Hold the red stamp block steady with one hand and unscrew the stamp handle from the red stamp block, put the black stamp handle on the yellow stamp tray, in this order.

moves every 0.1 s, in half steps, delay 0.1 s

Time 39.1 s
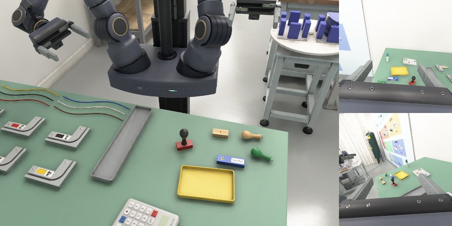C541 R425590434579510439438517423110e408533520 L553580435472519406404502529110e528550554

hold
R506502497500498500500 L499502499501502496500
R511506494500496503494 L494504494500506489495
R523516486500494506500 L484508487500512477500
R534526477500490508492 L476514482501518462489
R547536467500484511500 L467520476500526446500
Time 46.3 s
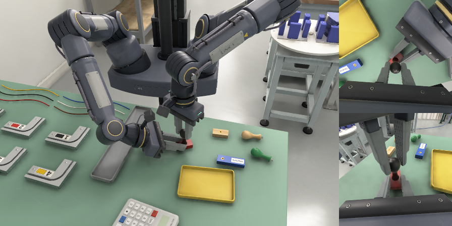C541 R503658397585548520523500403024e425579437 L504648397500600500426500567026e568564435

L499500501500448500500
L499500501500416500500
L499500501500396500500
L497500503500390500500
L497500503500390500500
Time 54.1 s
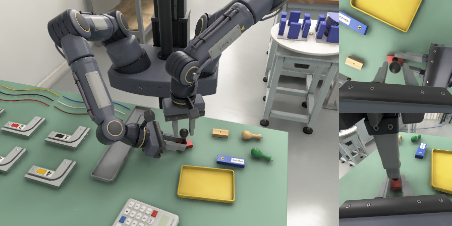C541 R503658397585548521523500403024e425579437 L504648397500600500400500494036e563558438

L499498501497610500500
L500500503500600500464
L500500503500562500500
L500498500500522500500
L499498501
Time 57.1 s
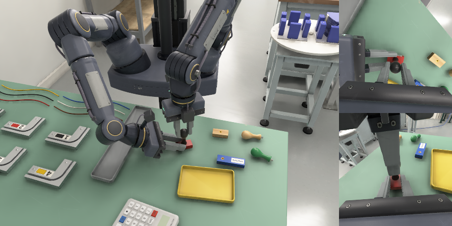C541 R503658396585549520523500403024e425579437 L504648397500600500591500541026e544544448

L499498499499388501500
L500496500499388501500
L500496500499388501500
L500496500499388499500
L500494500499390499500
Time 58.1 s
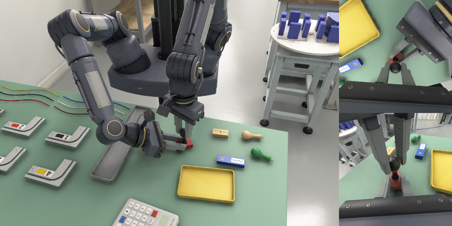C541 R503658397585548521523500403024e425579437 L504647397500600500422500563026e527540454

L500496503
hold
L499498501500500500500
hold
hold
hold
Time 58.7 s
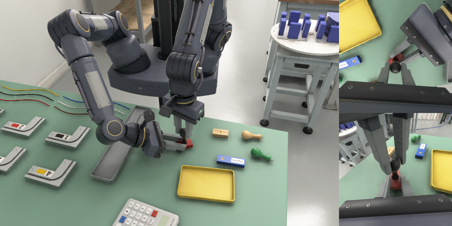C541 R503658397585548521523500403024e425579437 L504647397500600500420500560026e526540454

L501496501500500500510
hold
hold
L500498503
L500500503500506500500
L500500503500544500500
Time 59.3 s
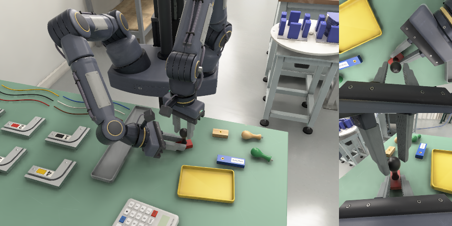C541 R503658397585548520523500403024e425579437 L504647397500600500421500561036e526540454

L500498503499586499500
L500498503499606499500
L500498503500612500500
L500500503500614500500
L499500501500612500500
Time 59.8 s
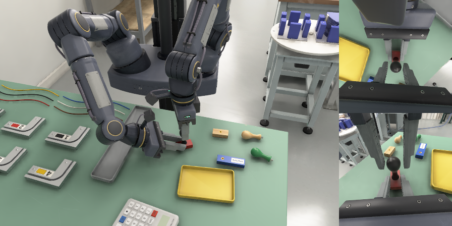C541 R503658397585548521523500403024e425579437 L504647397500600500493500600036e532540453

L499500501500612500500
L501500501500610500500
L501500501500612500500
L499498501500612500500
L499498501500612500500e531514483
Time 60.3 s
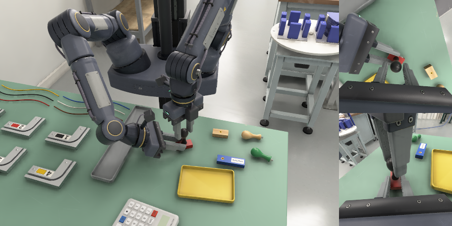C541 R503658397585548520523500403024e425579437 L504647397500600500585500553036e540542449

L500500503500608500500
L500500503500610500500
L500500503500610500500
L499500501500612500500
L499500501500612500500
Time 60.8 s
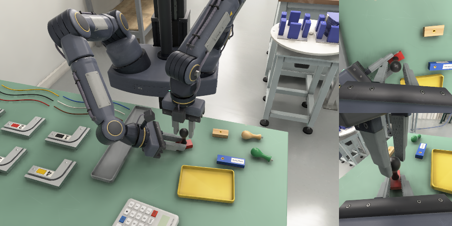C541 R503658397585548520523500403024e425579437 L504648397500600501588500453036e548546446

L500500503499612499500
L500500503499610499500
L499500501500612500500
L500498500500612500500
L501498501500612500500e528522486
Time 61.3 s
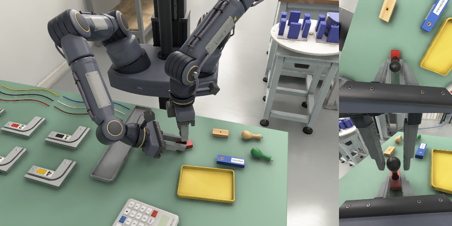C541 R503658397585548520523500403024e425579437 L504648397500600501503501400036e553549443

L500498503500614500500
L500500503500610500500
L499498501499610501500
L499498501499612501500
L500500503500614500500
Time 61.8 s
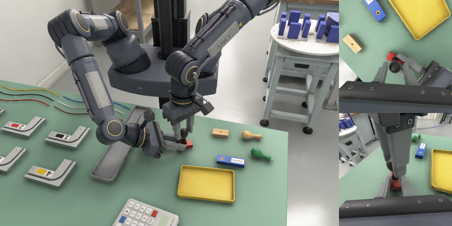C541 R503658397585548520523500403024e425579437 L504648397500600500414500449036e560555440

L500500503499612499500
L499498501499610501500
L499498501500612500500e523530486
L500498500499606499464
L500500503500568500500
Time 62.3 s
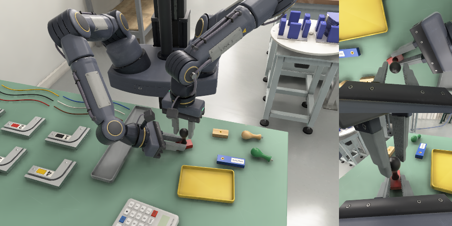C541 R503658397585548520523500403024e425579437 L504648397500600500414500551036e565561437

L500498503500526500500
hold
L499500501500494500500
L499500501500456500500
L499500501500414500500
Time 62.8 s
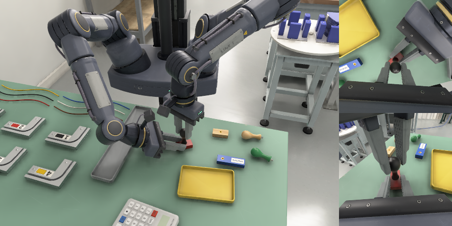C541 R503658397585548520523500403024e425579437 L504648397500600500422500563026e567563436

L499500501500394500500
L499500501500390500500
L499500501500390500500e484484507
L497500503500388500500
L497500503499388501500
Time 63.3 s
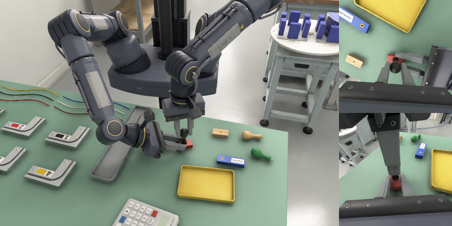C541 R503658397585548520523500403024e425579437 L505648397501600500405501467026e562557439

L497500503499388501500
L497500503500390503500
L496500501500390503500
L496500501500390500500
L497500500500386500500
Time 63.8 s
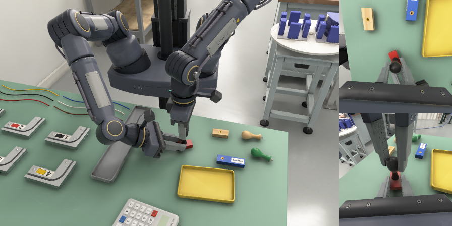C541 R503658397585548520523500403024e425579437 L505648397500600501483501402026e556551442

L497500500499388501500
L497500500499388501500e483490506
L497500500499390501500
L497500500499388501500
L497500500500386500500
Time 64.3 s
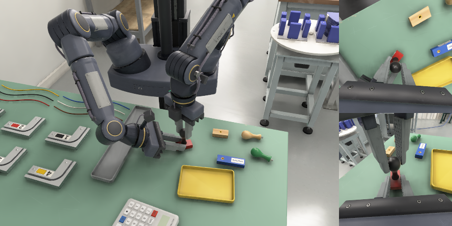C541 R503658397585548520523500403024e425579437 L505648397500600501577501437026e550547445

L497500500500388500500
L497500500499390501500
L499500499499390501500
L499498499500388500500
L499498499499388501500
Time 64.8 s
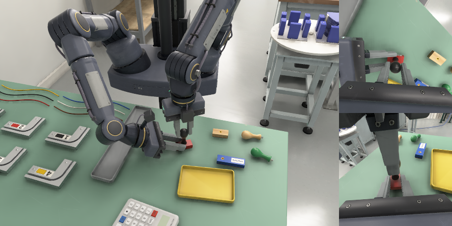C541 R503658396585548520523501403024e425579437 L504648397500600501593500536026e543544448

L500498500499386501500
L500496500499390501500e477494509
L500496500497390500500
L500496500497388500500
L500494500499390501500
